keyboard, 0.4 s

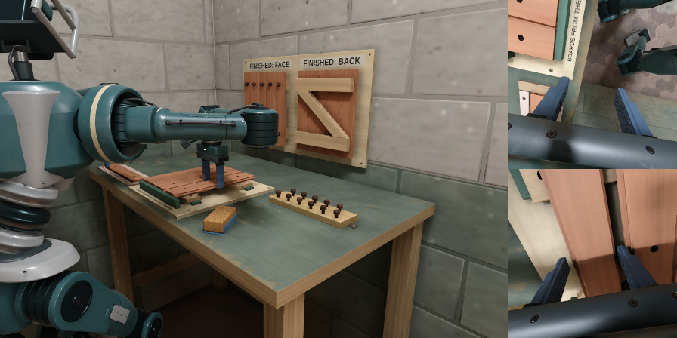R -130 313 1028, 1 100 0, -64 0 77, 65. L -430 246 1039, 0 100 1, -76 0 -65, 61. Base. Camera 361, 0 26 97, 100 1 0

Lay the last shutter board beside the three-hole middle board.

R> d3 r5 s4 i10 j9 x5
